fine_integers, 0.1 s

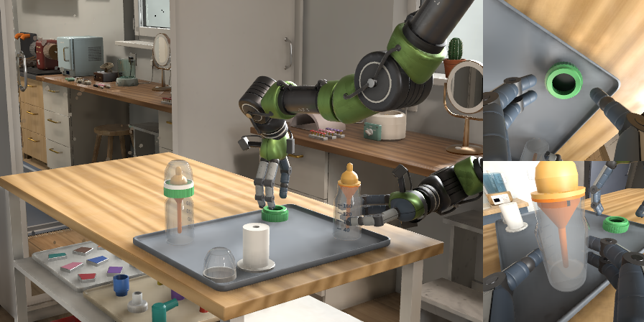R 482 171 49, 55 82 -17, 83 -55 0, 51, tips 0 -33 145, 12 35 147, -12 35 146. L 672 214 55, 0 0 -100, 44 -90 0, 69, tips 0 44 145, 12 -42 146, -12 -42 147. Base. Camera -556 1227 497, 78 -58 -22, -60 -80 0
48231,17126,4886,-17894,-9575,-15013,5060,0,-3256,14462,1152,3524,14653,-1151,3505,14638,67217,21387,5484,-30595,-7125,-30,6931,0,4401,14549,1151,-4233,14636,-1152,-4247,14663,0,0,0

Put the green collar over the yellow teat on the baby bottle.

48223,17115,4889,-17884,-9558,-15024,3593,0,-185,13375,1151,732,13946,-1151,804,13938,67264,21353,3132,-30594,-7120,-35,6988,0,4451,14536,1152,-4270,14638,-1152,-4314,14659,4,-1,-3
